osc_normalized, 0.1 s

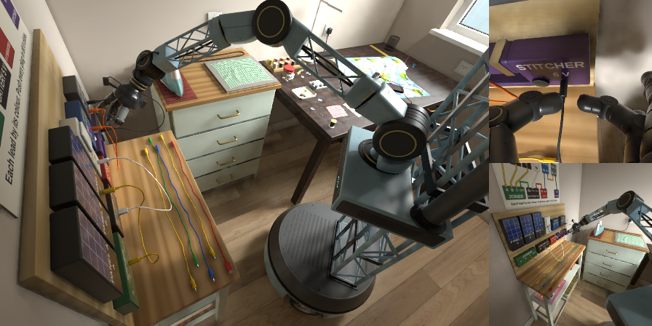R 1033 208 878, 37 65 -66, 75 -63 -20, 17, tips 0 -22 156, 30 100 174, 0 18 159, -30 101 174. Base. Camera 335 702 1519, 18 -64 -75, -92 -37 10

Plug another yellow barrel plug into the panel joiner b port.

[0.041, -0.071, 0.003, -0.054, -0.066, 0.000, 0.77, 0.000, 0.000, 0.000, 0.000, 0.023, -0.018, 0.000, 0.006, 0.007, 0.000, 0.017, -0.013, 0.000, 0.000, 0.000]
